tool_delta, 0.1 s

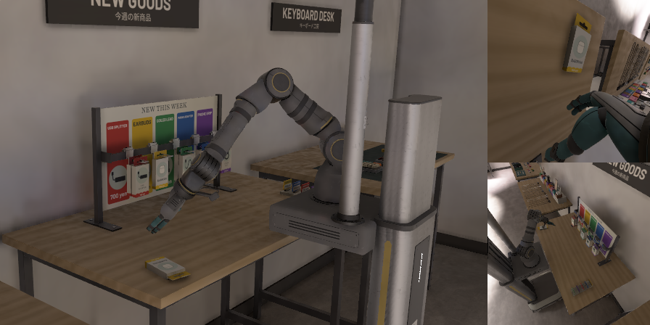R -215 529 1547, -45 58 68, -48 48 -73, 70, tips 12 -2 105, 18 81 105, 3 80 105. Base. Camera 622, 1 22 97, 100 -3 0

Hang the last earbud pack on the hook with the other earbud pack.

R512539466485525522501t500500500i500500500m500499500 B500500500
